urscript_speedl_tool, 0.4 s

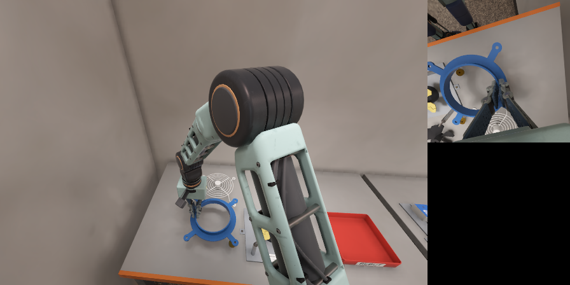R -72 637 405, 1 100 -1, -100 1 9, 4. Base. Camera 1575, 0 59 81, 100 0 0

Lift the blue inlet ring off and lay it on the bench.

speedl(in_tool([0.006, 0.171, 0.173, 0.00, 0.00, 0.00]), a=5)
rq_move(255)
set_base([0.000, 0.000, 0.000])
